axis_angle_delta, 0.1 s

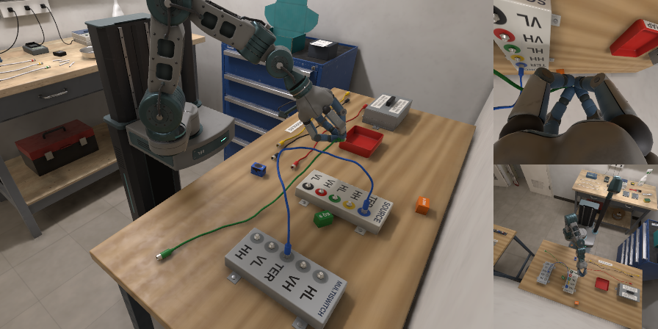R 557 153 151, 62 33 -72, 27 76 59, 4, tips 0 -15 154, 7 0 157, 0 8 157, -15 0 154. Base. Camera 816 -606 583, -49 65 -58, 79 62 2

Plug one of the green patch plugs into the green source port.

position: 1.1 -2.0 0.0; rotation: -0.67 -0.40 0.62 16.0; gripper: 0.0; thumb: 0.0 3.2 -2.4; index: -4.7 0.0 -5.3; middle: 0.0 -4.8 -5.3; ring: 4.5 0.0 -4.3
base: 0.0 0.0 0.0
